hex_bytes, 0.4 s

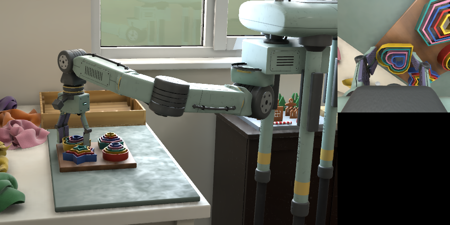R -279 492 1601, 0 100 0, 86 0 -51, 81. Base. Camera 547, 1 24 97, 100 -2 0

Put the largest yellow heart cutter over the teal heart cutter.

8037FF8238087FA800341800800800
